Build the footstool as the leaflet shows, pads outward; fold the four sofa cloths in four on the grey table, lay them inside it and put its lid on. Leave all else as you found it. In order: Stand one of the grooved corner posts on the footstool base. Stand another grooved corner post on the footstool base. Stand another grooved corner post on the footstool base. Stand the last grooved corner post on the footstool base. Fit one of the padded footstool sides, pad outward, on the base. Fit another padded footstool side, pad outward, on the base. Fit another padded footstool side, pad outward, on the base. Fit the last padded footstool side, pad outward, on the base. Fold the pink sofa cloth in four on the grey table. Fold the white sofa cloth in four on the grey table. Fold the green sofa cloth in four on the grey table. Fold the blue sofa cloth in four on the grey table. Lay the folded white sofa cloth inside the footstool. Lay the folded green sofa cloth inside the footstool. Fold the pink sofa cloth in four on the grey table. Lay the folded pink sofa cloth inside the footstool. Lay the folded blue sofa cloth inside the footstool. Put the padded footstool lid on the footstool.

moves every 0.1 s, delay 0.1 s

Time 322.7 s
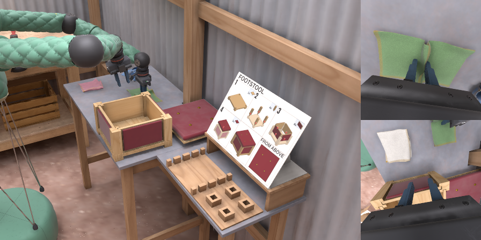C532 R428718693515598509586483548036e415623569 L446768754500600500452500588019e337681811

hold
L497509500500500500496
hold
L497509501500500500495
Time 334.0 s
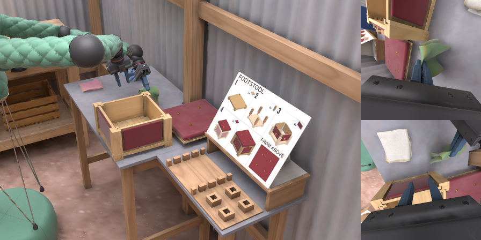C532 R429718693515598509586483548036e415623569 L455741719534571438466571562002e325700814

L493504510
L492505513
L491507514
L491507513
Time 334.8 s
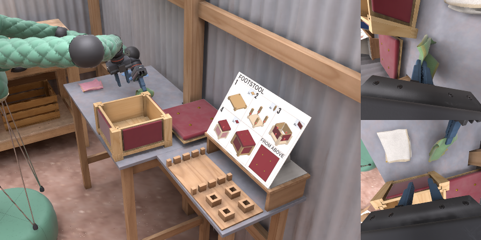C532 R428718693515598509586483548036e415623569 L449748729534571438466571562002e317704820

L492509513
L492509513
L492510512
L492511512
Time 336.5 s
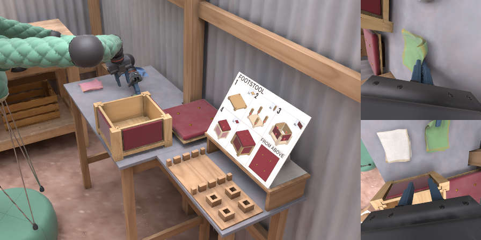C532 R429719693515598509586483548036e415623569 L441765745534571438466571562002e305711826

hold
hold
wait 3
L498498500
L497495503
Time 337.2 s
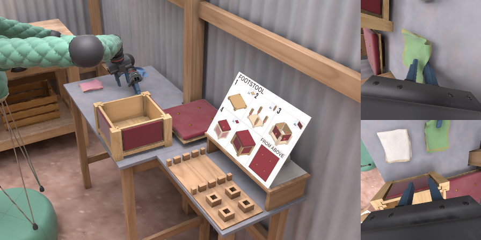C532 R428718693515598509586483548036e415623569 L441765745534571438465571562017e305711826

L496492506
L494489508
L493486510
L492482512
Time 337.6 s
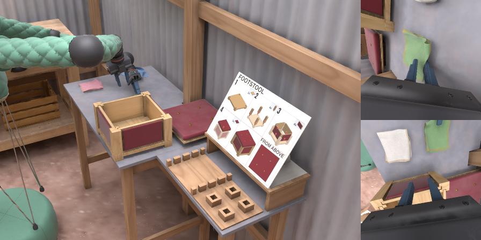C532 R428718693515598509586483548036e415623569 L439762747534571439465570562017e302709829

L492480512
L495486509
hold
hold
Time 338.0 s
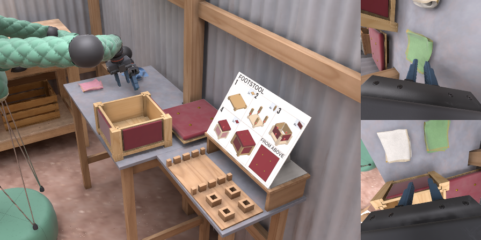C532 R428718693515598509586483548036e415623569 L437756751534571438465571562017e300707832

hold
hold
L497496503501500500500
L496492507503500501504
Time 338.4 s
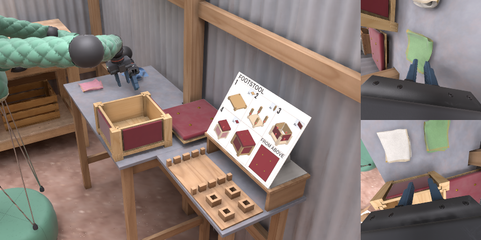C532 R429719693515598509586483548036e415623569 L437756752534571439465570562017e300707832

L496487511506500503500
L495484514508501504505
L494478519511501506500e512470506
L492476524513500507504
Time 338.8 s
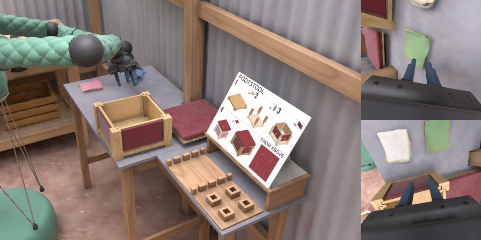C532 R428719693515598509586483548036e415623569 L435750758529580447462560570026e302697835

L492473527514500507500
L490476530514500508500
L489482535513500508500
L489489541512500507500
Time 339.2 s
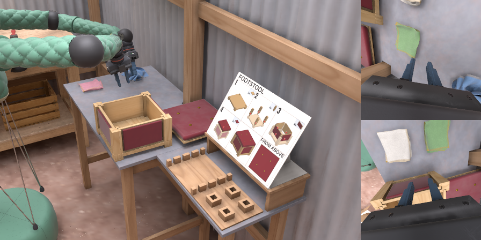C532 R428718693515598509586483548036e415623569 L432740770520591465456541580030e304683839

L488492546511500506500
L487495546511500506500
L487495546511501506500
L487495546511501506500
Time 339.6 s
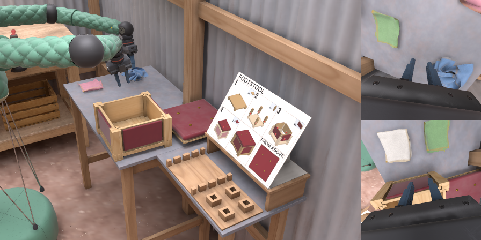C532 R428718693515598509586483548036e415623569 L427738790512597480454523585030e301675843

L488495545511500506500
L488495543510500506500
L490495536508500505500e504487500
L491495531507500504500e505490499
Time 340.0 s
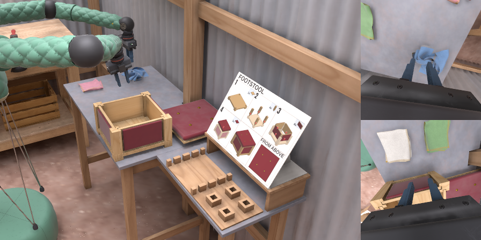C532 R428718693515598509586483548036e415623569 L423737808503600494452507588030e299668846

L493496521506500502500
L494498514504500502500
L497498508
hold
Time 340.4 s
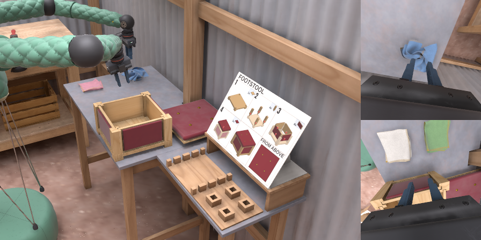C532 R428718693515598509586483548036e415623569 L421736815500600500452501588030e298666846

hold
hold
L502501501
L506503502
L512506503
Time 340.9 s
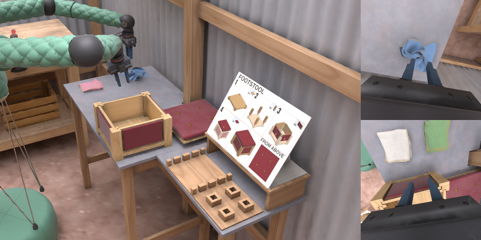C532 R428718693515598509586483548036e415623569 L422737815500600500452500588030e299667846

L518509505500499500496
L523512506
L527513507501500500495
L528514507501500499500
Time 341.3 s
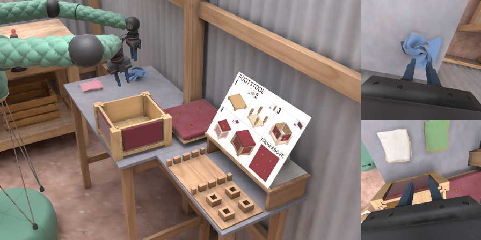C532 R429719693515598509586483548036e415623569 L431742818500600499452500587025e308669840

L526514507
L521518506
L515522504
L509528503
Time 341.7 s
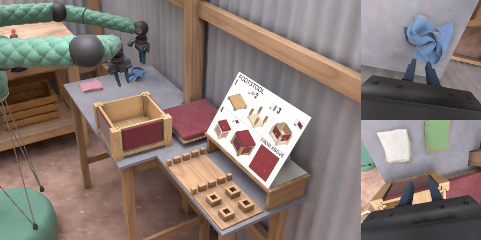C532 R429719693515598509586483548036e415623569 L442749820500600500451500587025e317674833

L504530502
L501529501
L499524501
L499517500
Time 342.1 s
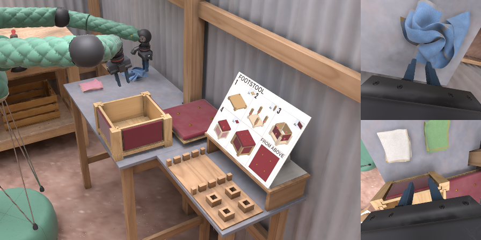C532 R428718693515598509586483548036e415623569 L444762821500600500451500587025e319680829

L499510499
L498504499
hold
hold
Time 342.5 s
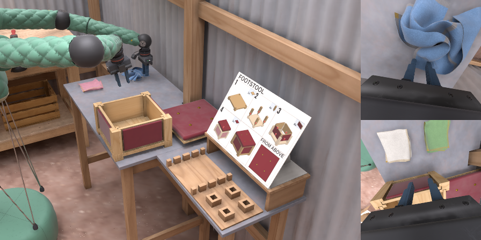C532 R428718693515598509586483548036e415623569 L444767821500600500451500587025e319681828

hold
L499499500
L499500500
L499502500
L498502501
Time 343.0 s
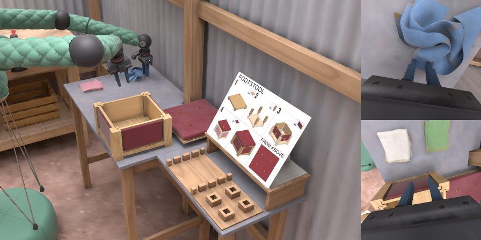C532 R429718693515598509586483548036e415623569 L444768821500600500451500587025e320682828

L498502500500500500497
L498501500
L499502500
hold
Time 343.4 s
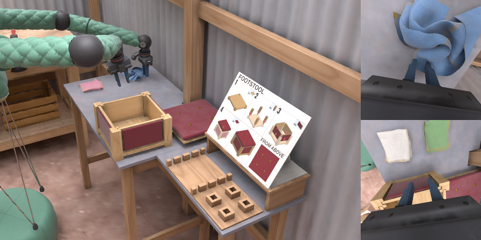C532 R428718693515598509586483548036e415623569 L444768821500600500451500587022e320682828

L498502501500500500495
hold
hold
hold
L498502501500500500494
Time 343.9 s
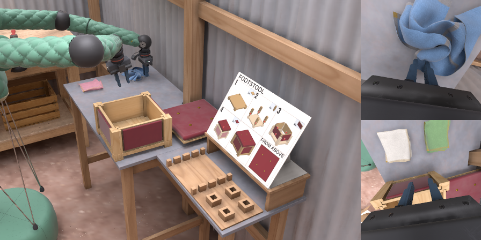C532 R428719693515598509586483548036e415623569 L444768821500600500451500587017e320682828

hold
hold
hold
L498501501501500500496
hold
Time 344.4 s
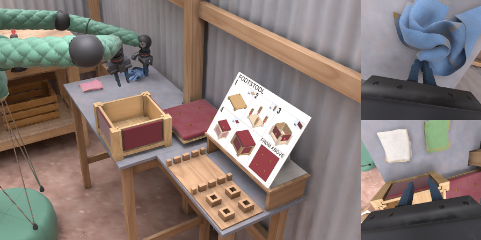C532 R428718693515598509586483548036e415623569 L444768821501600500452500587005e320682828

L498502501
hold
L498502501500500500495
hold
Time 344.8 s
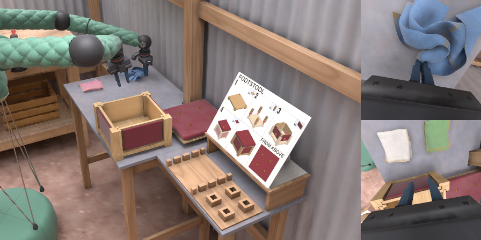C532 R428718693515598509586483548036e415623569 L444768821501600500452500588001e320682828

hold
hold
L498501501
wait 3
L498496500
L497492500
L496485499
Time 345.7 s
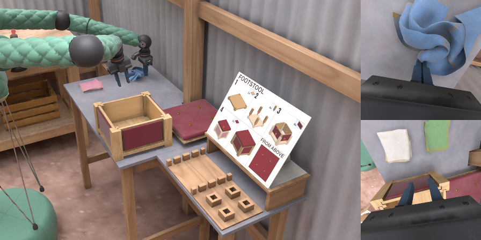C532 R429719693515599509586483548036e415623569 L444767821500600501452500587001e319681828

L495478498499499500500
L494472498499498501500
L493469497500496501500
L492468497500493500500
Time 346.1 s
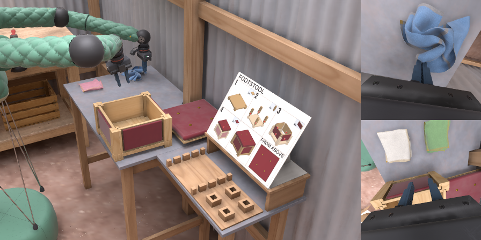C532 R428718693515598509586483548036e415623569 L442756820500600500449500586001e317676832

L491471497500490500500
L490472497499489500500
L490472497499488500500
L490473496500488500500
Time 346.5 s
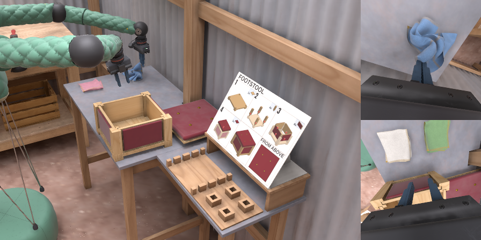C532 R428718693515598509586483548036e415623569 L439745818500600500436500577001e313671836

L489472496500488501500
L489472496500487500500
L490472496500487500500
L490473496500488500500
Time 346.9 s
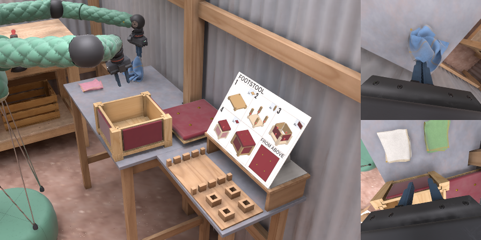C532 R428718693515598509586483548036e415623569 L435734816500600500423500563001e309667839

L490472497499488500500
L490472497499488500500
L490472496500488501500
L490470496500488501500
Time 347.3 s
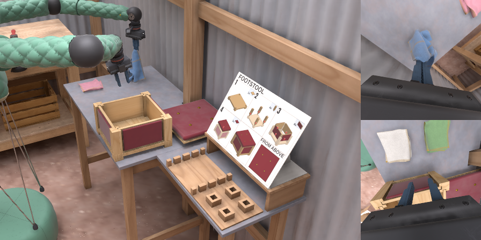C532 R428718693515598509586483548036e415623569 L431722815500600500413500549001e306662842

L490470496500488500500
L490468496500489500500
L490467496500489500500
L490465496500489500500
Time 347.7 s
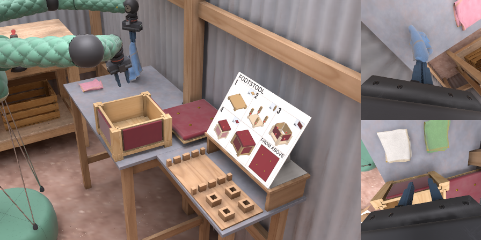C532 R428718693515598509586483548036e415623569 L427709813500600500406500533001e304657844

L490465496500489500500
Re503501507 L491467496499490500500e503486499
L491466496499489500500
L490467496500489500500
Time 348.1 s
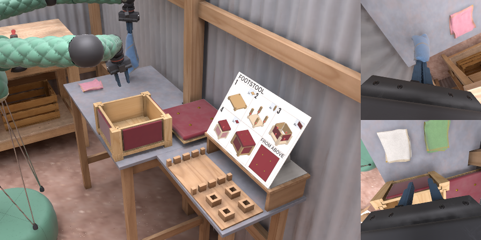C532 R428719693515598509586483548036e414623569 L424695811500600500402500518001e301650846

L490467495500489500500
L490467495500489501500
L491466496500489501500
L491466496500490500500
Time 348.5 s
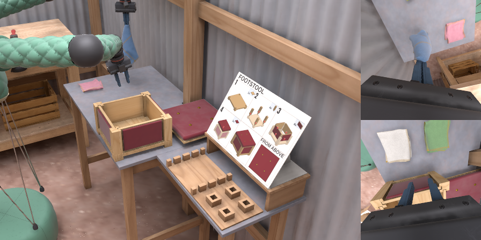C532 R428718693515598509586483548036e414623569 L420681809500600500400500501001e300643846

L490467496500489500500
L489467496500489500500
L490466496500489500500
L491470497500491500500
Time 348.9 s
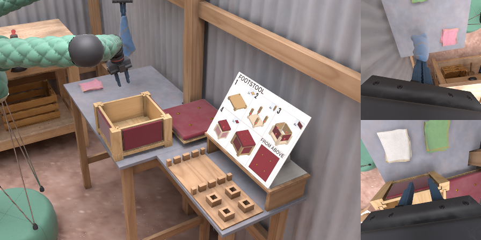C532 R428718693515598509586483548036e414623569 L417667807500600500401500485001e298637847

L493475497499492500500
L494482498499494500500e503489497
L496487499500496500500e505488496
L496492499e506493496
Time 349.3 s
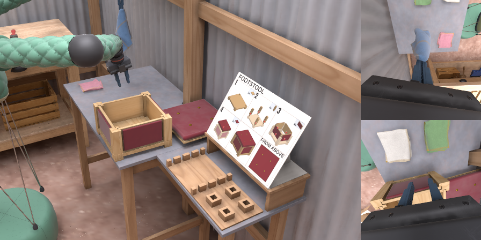C532 R429718693515598509586483548036e415623569 L415659806500600500403500476001e297632847

Le505500497
hold
hold
hold
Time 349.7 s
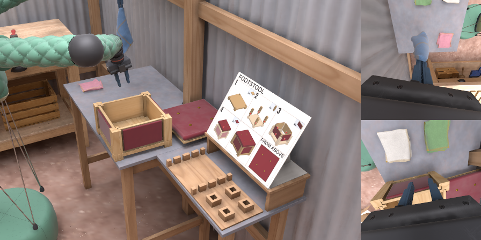C532 R429718693515598509586483548036e415623569 L415659806500600500403500476001e297631847

hold
hold
hold
hold
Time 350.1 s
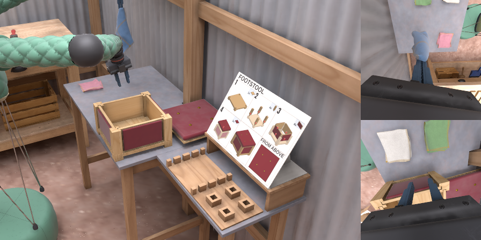C532 R428718693515598509586483548036e415623569 L415659806500600500403500476001e297631847

hold
hold
hold
hold
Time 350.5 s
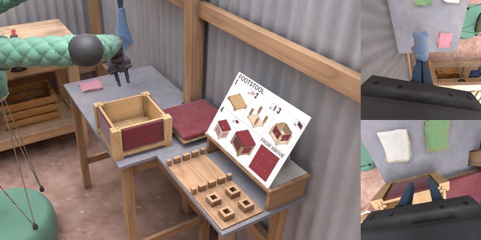C532 R428718693515598509586483548036e415623569 L415659806500600500403500476001e297631847

hold
hold
hold
hold
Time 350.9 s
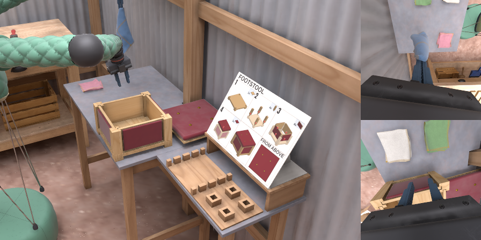C532 R428718693515598509586483548036e415623569 L415659806500600500403500476001e297631847

hold
hold
hold
hold
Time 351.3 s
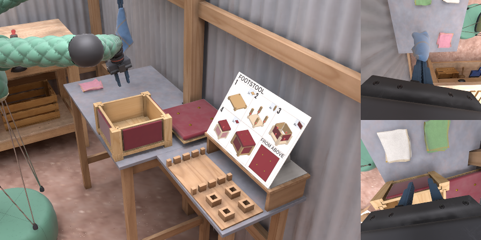C532 R428718693515598509586483548036e415623569 L415659806500600500403500476001e297631847

hold
hold
hold
hold
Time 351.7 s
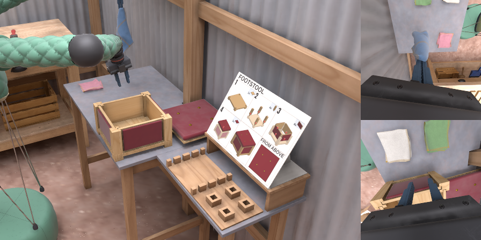C532 R428718693515598509586483548036e415623569 L415659806500600500403500476001e297631847

hold
hold
hold
hold
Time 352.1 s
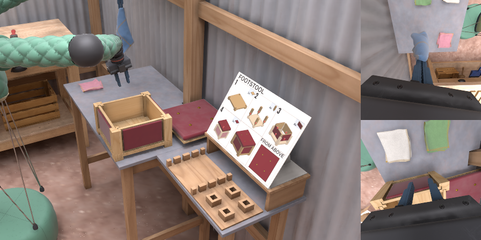C532 R428718693515598509586483548036e415623569 L415659806500600500403500476001e297631847

hold
hold
hold
hold
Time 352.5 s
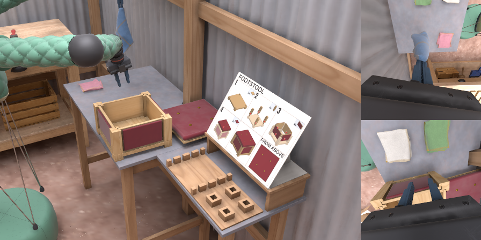C532 R428718693515598509586483548036e415623569 L415659806500600500403500476001e297631847

hold
hold
hold
hold
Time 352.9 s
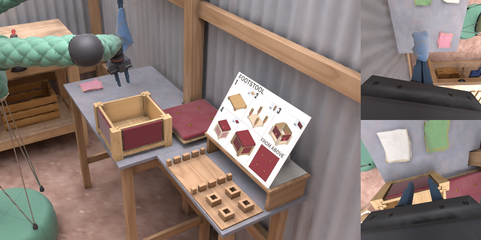C532 R428718693515598509586483548036e415623569 L415659806500600500403500476001e297631847

hold
hold
hold
hold
hold
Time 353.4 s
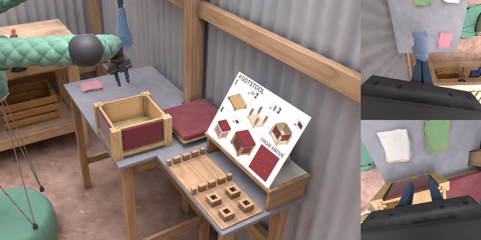C532 R428718693515598509586483548036e415623569 L415659806500600500403500476001e297631847

hold
hold
hold
hold
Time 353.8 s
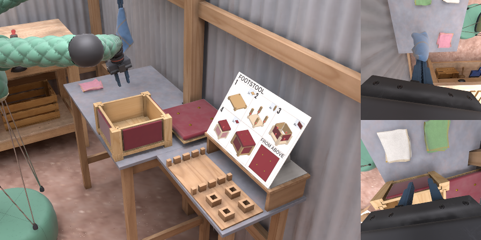C532 R428718693515598509586483548036e415623569 L415659806500600500403500476001e297631847

hold
hold
hold
hold
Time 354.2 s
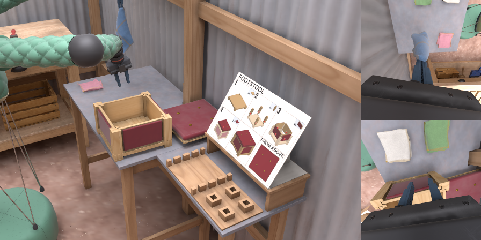C532 R428718693515598509586483548036e415623569 L415659806500600500403500476001e297631847

hold
hold
hold
hold
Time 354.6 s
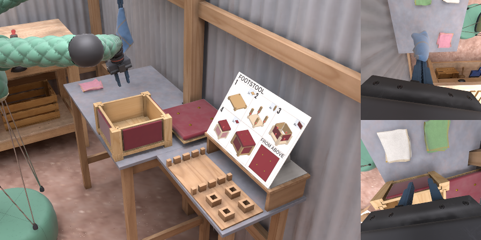C532 R428718693515598509586483548036e415623569 L415659806500600500403500476001e297631847

hold
hold
hold
hold
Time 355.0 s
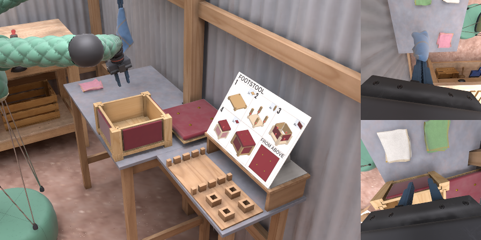C532 R428718693515598509586483548036e415623569 L415659806500600500403500476001e297631847

hold
hold
hold
hold
